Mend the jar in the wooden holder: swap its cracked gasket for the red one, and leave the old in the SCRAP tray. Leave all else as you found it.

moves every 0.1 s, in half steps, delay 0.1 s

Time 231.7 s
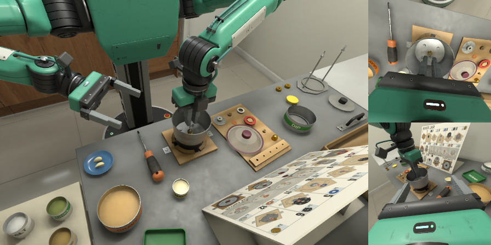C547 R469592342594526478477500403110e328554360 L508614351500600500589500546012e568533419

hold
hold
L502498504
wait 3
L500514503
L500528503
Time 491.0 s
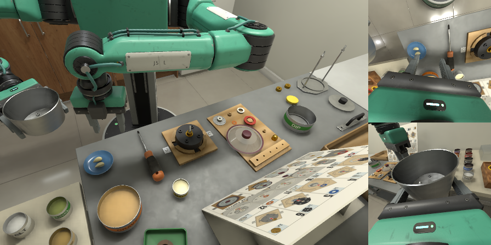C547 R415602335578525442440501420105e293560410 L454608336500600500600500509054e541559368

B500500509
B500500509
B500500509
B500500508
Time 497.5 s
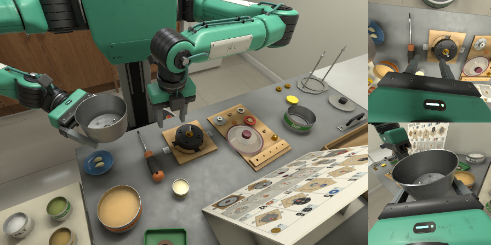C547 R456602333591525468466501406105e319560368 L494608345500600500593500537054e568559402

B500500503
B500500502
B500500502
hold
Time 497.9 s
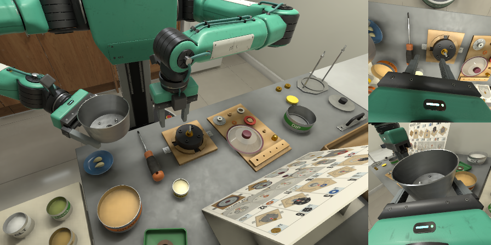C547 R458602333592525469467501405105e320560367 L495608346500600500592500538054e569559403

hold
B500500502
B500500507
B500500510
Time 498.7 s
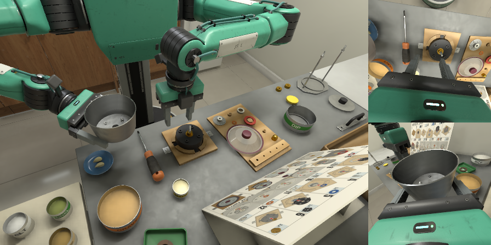C547 R462602333592525471470501405105e323560364 L499608347500600500591500541054e571559406

B500500504
B500500505
B500500506
B500500507
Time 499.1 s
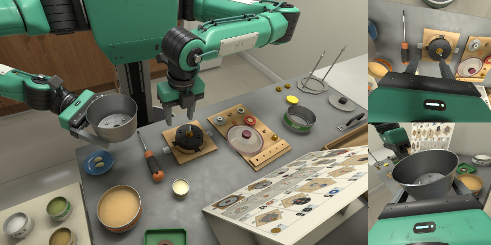C547 R463602334593525472471501404105e324560363 L500608347500600500591500542054e571559407

B500500508
B500500509
B500500509
B500500508
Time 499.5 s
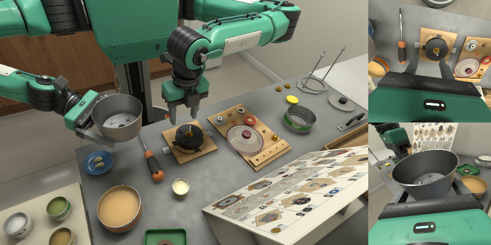C547 R466602334593525474473501404105e327560360 L503608349500600500590500544054e573559410

B500500508
B500500508
B500500507
B500500506
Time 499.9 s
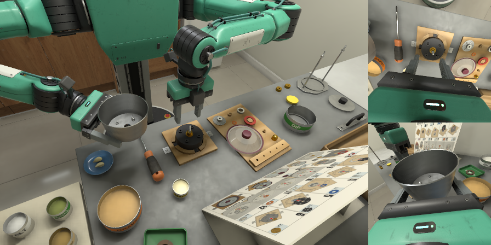C547 R469602335594525476475501403105e330560357 L505608350500600500589500546054e575559414

B500500505
hold
B500500502
hold
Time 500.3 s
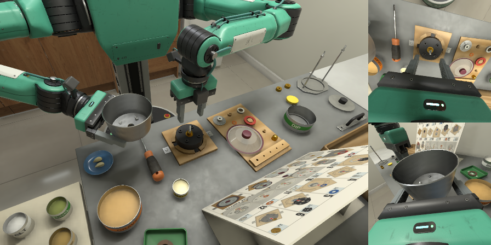C547 R471602335594525478477501403105e331560355 L507608351500600500588500547054e575559415

hold
hold
L540500521500508500500
L580504536500514500500
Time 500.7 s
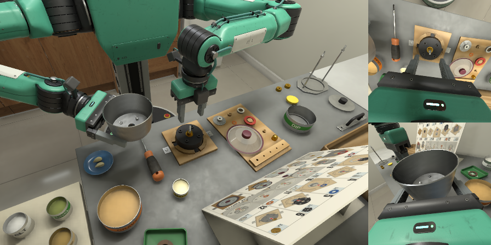C547 R472602335594525478477501403105e332560355 L508608351500600500588500547054e575559416

L602506544500516500500
L599504544500518500500e557510569
L597504543500518500500e555504575
L596504541500516500500
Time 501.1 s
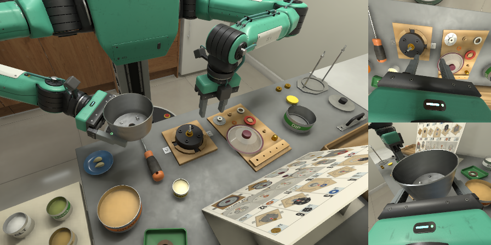C547 R472602335594525478477501403105e332560355 L526609359500600500593500537054e588562429

L595504543500516500500
L595506543500518500500
L589508541500518500500
L581512537500518500500
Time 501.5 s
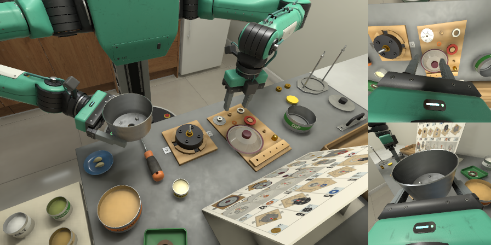C547 R472602335594525478477501403105e331561355 L546611367500600499597500525054e598564446

L574524533501516498500
L565538528501516498500e517516545
L543564518500518500500e511524530
L521580510500516500500e505534512
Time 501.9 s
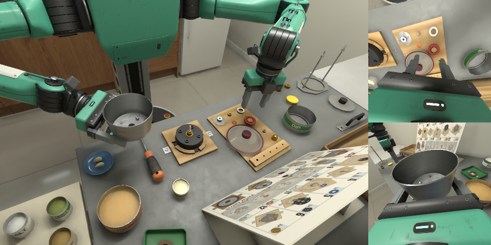C547 R472602335594525478477501403105e331561355 L562616374500600500599500512054e603568458

L506560505500510500500e500526503
hold
hold
hold
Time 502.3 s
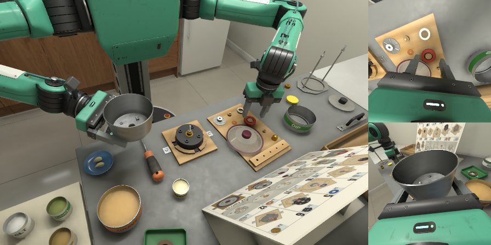C547 R472602335594525478477501403105e331561355 L565628375499600500600501504054e604572461

hold
hold
L497514500
L494530500
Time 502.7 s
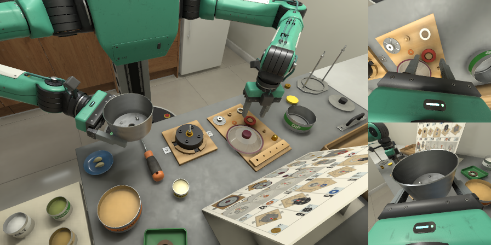C547 R472602335594525478477501403105e331561355 L565627375499600500600501504054e604572461

L496532502
L499522502
L499510502
L499502502
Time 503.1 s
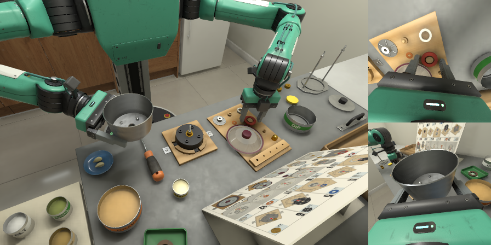C547 R472602335594525478477501403105e331561355 L564634375499600500600501504054e604575460

hold
L499498502500500500497
hold
L500498503500500500497
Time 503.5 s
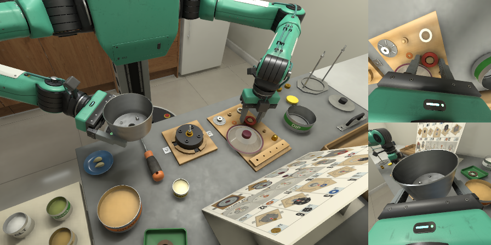C547 R472602335594525478477501403105e331561355 L564634374499600500600501504051e604575460

hold
L500498503500500500497
hold
L499498502500500500497
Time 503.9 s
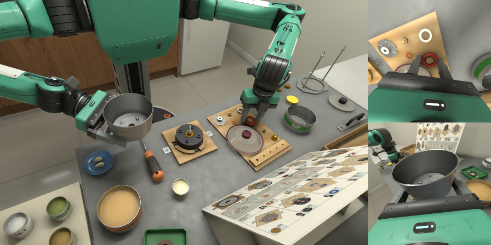C547 R472602335594525478477501403105e331561355 L564634375499600500600501504045e604575460

hold
L499498502498500499497
hold
L500498503500500500497
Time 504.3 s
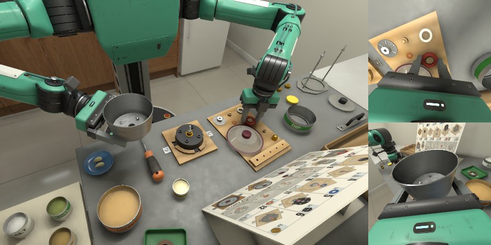C547 R472602335594525478477501403105e331561355 L564634374500600500600500504042e604575460

hold
hold
hold
L499478502500500500497
L499452502
